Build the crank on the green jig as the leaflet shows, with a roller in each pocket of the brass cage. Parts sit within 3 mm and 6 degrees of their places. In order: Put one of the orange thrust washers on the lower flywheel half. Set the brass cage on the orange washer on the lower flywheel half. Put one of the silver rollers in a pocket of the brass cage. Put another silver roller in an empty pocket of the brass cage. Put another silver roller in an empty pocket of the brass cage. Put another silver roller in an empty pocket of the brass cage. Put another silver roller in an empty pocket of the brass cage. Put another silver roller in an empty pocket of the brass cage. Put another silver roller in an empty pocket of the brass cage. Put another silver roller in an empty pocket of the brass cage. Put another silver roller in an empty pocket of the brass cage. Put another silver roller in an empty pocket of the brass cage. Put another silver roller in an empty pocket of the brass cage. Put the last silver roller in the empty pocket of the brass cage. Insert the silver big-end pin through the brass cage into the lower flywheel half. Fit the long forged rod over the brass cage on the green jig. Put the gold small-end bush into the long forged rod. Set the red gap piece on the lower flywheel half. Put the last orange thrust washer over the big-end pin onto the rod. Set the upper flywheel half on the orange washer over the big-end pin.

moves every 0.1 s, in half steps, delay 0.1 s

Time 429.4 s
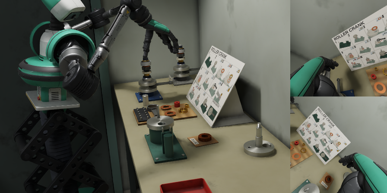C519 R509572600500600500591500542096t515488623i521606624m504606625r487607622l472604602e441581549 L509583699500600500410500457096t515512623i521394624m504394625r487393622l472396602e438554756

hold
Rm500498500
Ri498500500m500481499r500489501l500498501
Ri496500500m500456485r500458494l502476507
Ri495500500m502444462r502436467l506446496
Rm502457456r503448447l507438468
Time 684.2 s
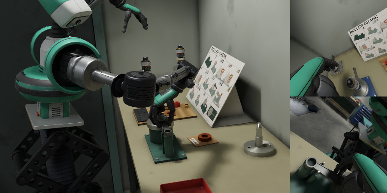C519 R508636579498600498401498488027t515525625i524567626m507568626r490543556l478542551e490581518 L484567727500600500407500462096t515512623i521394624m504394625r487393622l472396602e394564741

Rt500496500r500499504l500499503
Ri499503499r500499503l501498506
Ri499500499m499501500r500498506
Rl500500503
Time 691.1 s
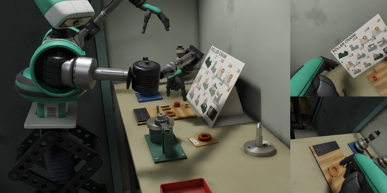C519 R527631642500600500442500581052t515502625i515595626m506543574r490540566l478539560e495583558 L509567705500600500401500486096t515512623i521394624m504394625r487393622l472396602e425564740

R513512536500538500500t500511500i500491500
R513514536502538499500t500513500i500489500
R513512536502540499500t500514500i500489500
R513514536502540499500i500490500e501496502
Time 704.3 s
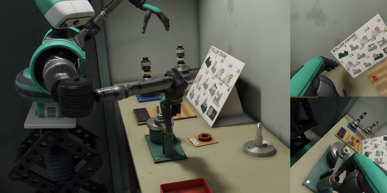C519 R511630559500600500486500599005t515533624i515561625m507545563r490543556l478542551e448575491 L509567704500600500401500486096t515512623i521394624m504394625r487393622l472396602e425564740

R500506500
R500508500
R500510500
R500508500
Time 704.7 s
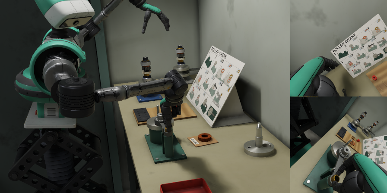C519 R511632559500600500486500599005t515533624i515561625m507545563r490543556l478542551e448575492 L509567704500600500401500486096t515512623i521394624m504394625r487393622l472396602e425564740

R500500500
hold
R500500500
hold
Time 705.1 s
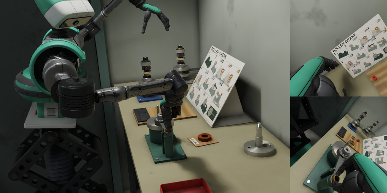C519 R511632559500600500486500599005t515533624i515561625m507545563r490543556l478542551e448575492 L509567704500600500401500486096t515512623i521394624m504394625r487393622l472396602e425564740

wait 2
Rt501513496i502487496
Rt500504499i500496499
Rt500499500i500501500
Rt500499500i500501500
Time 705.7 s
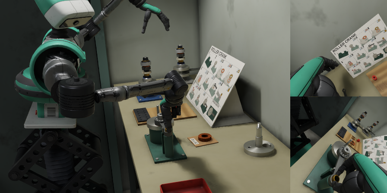C519 R511632559500600500486500599007t515532624i515562625m507545563r490543556l478542551e448575492 L509567704500600500401500486096t515512623i521394624m504394625r487393622l472396602e425564740

Rt500499500i500502500
Rt500498500i500502500
Rt500495500i500504500m500500502r500499501l500499501
Ri500505500m500499505r500499502l500500503
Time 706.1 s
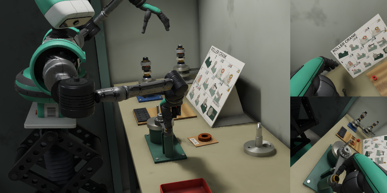C519 R511632559500600500486500599010t515530624i515564625m507545563r490543556l478542551e448575492 L509567704500600500401500486096t515512623i521394624m504394625r487393622l472396602e425564740

Ri500503500m500499504r500498506l500499504
Rt500499500m500499507r500499504l501498506
Rr500498506
Rm500500505r500499505l500499502
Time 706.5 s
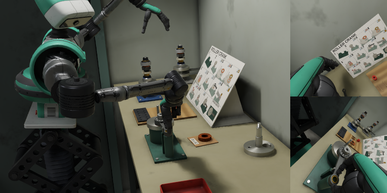C519 R511632559500600500486500599015t515526624i515568625m507543569r490541561l478540556e448575492 L509567704500600500401500486096t515512623i521394624m504394625r487393622l472396602e425564740

R500496500l500500502
R499486498m500500502
R499478498m500500502r500500501
hold
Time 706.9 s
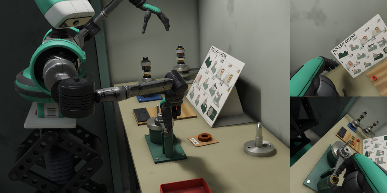C519 R511631559500600500486500599015t515526624i515568625m507543573r490540565l478540559e448575491 L509567704500600500401500486096t515512623i521394624m504394625r487393622l472396602e425564740

R498492501l501499501
hold
hold
R500500500
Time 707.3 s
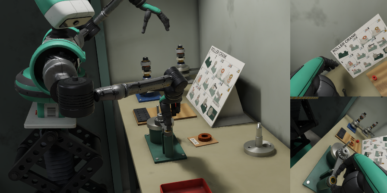C519 R511629559500600500486500599015t515526624i515568625m507543574r490540566l479539560e448575491 L509567704500600500401500486096t515512623i521394624m504394625r487393622l472396602e425564740

Rt500499500i500502500
Rt500491502i501511502m499501512
Rt500478502i503523502m498513534
Rt500468499i506531499m497537547
Rt500471497i506526497m500554538
Ri506516497
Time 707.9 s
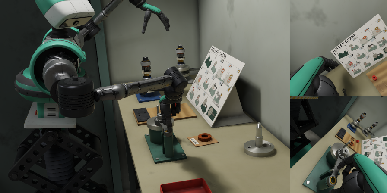C519 R511629559500600500486500599063t515501626i519595627m504564616r490540566l479539560e448575491 L509567704500600500401500486096t515512623i521394624m504394625r487393622l472396602e425564740

Rm502529503
Rm501515499
Rt500499500
hold
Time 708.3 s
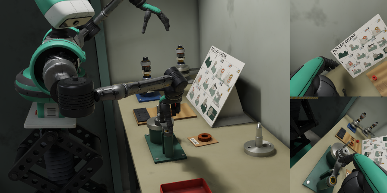C519 R511629559500600500486500599096t515488623i524606624m506604625r490540566l479539560e448575491 L509567704500600500401500486096t515512623i521394624m504394625r487393622l472396602e425564740

R502490509500502500500t500505501i500494501m500492500
R504476525500504500500t500511501i500489501m500487500
R507470551500508500500t500514501i500488500m500487500
R510476578500514500500t500512501i500493499m501488500
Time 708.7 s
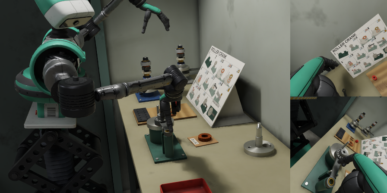C519 R512626562500600500488500599088t515494624i524597627m506596625r490540566l479539560e450575492 L509567704500600500401500486096t515512623i521394624m504394625r487393622l472396602e425564740

R514490599500520500500i500492499m501488500
R517498609500522500500i500489500m500488500
R516506612500522500500t500501498i500488500m500488500
R516510612502522499500t500506499i500488500m500495500e564510544
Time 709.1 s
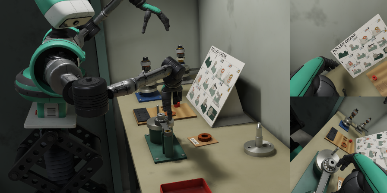C519 R515624582499600500501500600064t515504625i524585625m506582625r490540566l479539560e462578499 L509567704500600500401500486096t515512623i521394624m504394625r487393622l472396602e425564740

R515514610500522497500t500509499i500495500m500495500
R515514610500524497500t500510500i500495500
R515518610502524499500t501500500i500499500m500499500
R515520610502522499500t500504500i500495500m500496500r500500499l500500499
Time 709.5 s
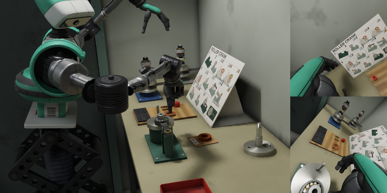C519 R518627604499600500517500599048t515513624i524576625m506576625r490540566l479539560e475581510 L509567704500600500401500486096t515512623i521394624m504394625r487393622l472396602e425564740

R517522609500522500500t500502500i500499500m500499500r499500500l500501500
R517522609499524498500t500505500l500501500e557508583
R515526607500524497500t500502500i499500500r500500501e551506587
R515526607500522497500t500508499i499496499m500497499r500500499l500500499e544508592
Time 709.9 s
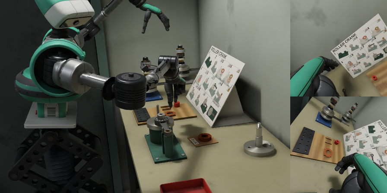C519 R521631626499600500532501595044t515516624i524574625m506574625r490540566l479540559e487583526 L509567704500600500401500486096t515512623i521394624m504394625r487393622l472396602e425564740

R515526607502522499500t500502500i500501500m500501500r501500500l500499500e538514597
R517528609502524499500i501501500e532514602
R518530608500524497500m500502501r500500501
R517530606499522498500i500501500
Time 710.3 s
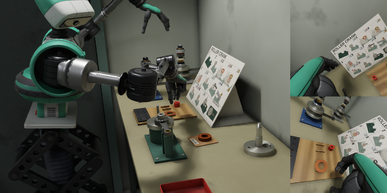C519 R524637648499600500547500589041t515519624i524574625m506575625r491540566l478539559e493585547 L509567704500600500401500486096t515512623i521394624m504394625r487393622l472396602e425564740

R517532606499522498500
R515534607500524497500
R516534602500522497500
R513534591500520497500e480510607
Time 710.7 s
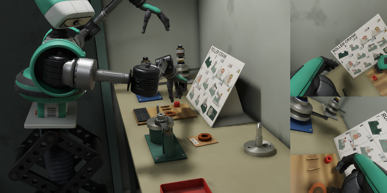C519 R527643670499600500560501580042t515518624i524575625m506575625r490540566l478539560e493589570 L509567704500600500401500486096t515512623i521394624m504394625r487393622l472396602e425564740

R512532574500516497500e476506590
R509528554500510497500e479508567
R508522529e485510539
R506514511e494506515
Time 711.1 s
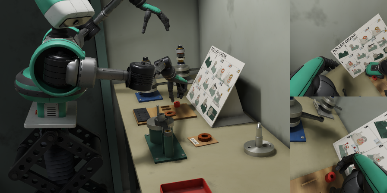C519 R529649684500600500567500575042t515518624i524575625m506575625r490540566l478539560e489591585 L509567705500600500401500486096t515512623i521394624m504394625r487393622l472396602e425565740

R503504500e500500503
hold
hold
hold
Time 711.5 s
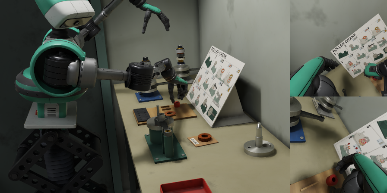C519 R530650684500600500567500574042t515518624i524575625m506575625r490540566l478539560e489590585 L509567704500600500401500486096t515512623i521394624m504394625r487393622l472396602e425564740

R500500500
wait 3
R497512500
R497524500
R497528500
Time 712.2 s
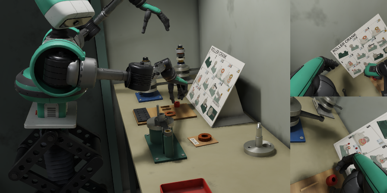C519 R530652684500600500567500575042t515518624i524575625m506575625r490540566l478539560e489592586 L509567704500600500401500486096t515512623i521394624m504394625r487393622l472396602e425565740

R500518500
R500510500
hold
hold
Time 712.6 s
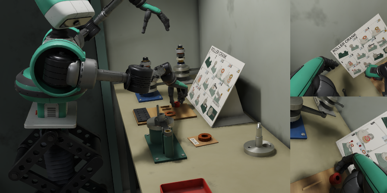C519 R530655684500600500567500574042t515518624i524575625m506575625r490540566l478539560e488593586 L509567704500600500401500486096t515512623i521394624m504394625r487393622l472396602e425565740

hold
Rt500505500i500496500m500495500
hold
Rt500505500i500496500m500495500
Rt500505500i500496500m500495500
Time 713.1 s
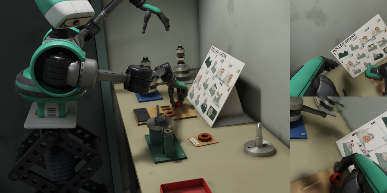C519 R530655685500600500567500574033t515523624i524571625m506570625r490540566l478539560e488593586 L509567704500600500401500486096t515512623i521394624m504394625r487393622l472396602e425565740

Rt500504500i500496500m500495500
Rt500504500i500496500m500495500
Rt500504500i500496500m500494500
Rt500505500i500496500m500494500
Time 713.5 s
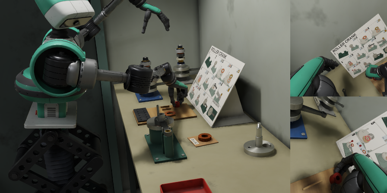C519 R530655685500600500567500574024t515527625i524567625m506565626r490540566l478539560e488593586 L509567704500600500401500486096t515512623i521394624m504394625r487393622l472396602e425565740

Rt499500500i500496500m500500499
Ri500495500
Rt500505499i500499500m500496499
Rt501511498i500498499m500493499r500500498l501501498
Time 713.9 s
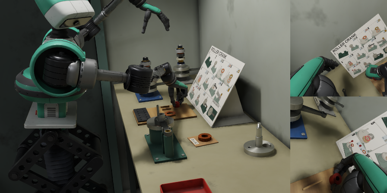C519 R530655685500600500567500574023t515526625i524563626m506564625r490540566l478539560e488593586 L509567704500600500401500486096t515512623i521394624m504394625r487393622l472396602e425565740

Rt502510498i500499499m500494499r500500497
Rt501510497i499498499l501500497
R499492498t501510497i499497499m499495498r500500497l500500497
R498476494m499494498r500500497
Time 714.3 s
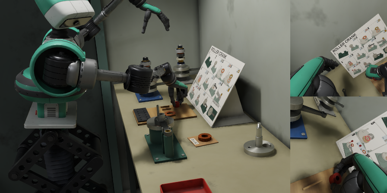C519 R529655684500600500567500574021t516528624i524565625m506563626r490540563l479539557e488593586 L509567704500600500401500486096t515512623i521394624m504394625r487393622l472396602e425565740

R494458479t500510498r500500497l501500498
R487446454500498500500r500500497l501501498
R480442432500494500500i499496499l501501498
R475444413501494502500t500511497i499495499m500493497r500501497l500500498e525474399
